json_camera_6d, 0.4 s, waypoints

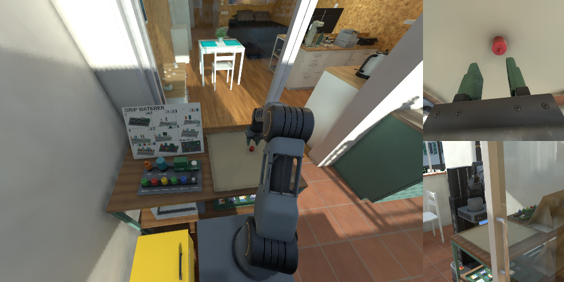R 239 6 822, 0 68 73, 100 1 -1, 40. Base. Head -7 47. Camera 693, 0 -68 -73
{"arm": {"position": [0.239, 0.006, 0.822], "rotation": [0.018, -0.731, 0.682, 1.000, 0.011, -0.014], "gripper": 0.040}, "base": [0.000, 0.000, 0.000], "head": [-0.123, 0.819]}

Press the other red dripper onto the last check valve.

{"arm": {"position": [0.251, 0.007, 0.835], "rotation": [0.019, -0.733, 0.680, 1.000, 0.010, -0.017], "gripper": 0.040}, "base": [0.000, 0.000, 0.000], "head": [-0.123, 0.819]}
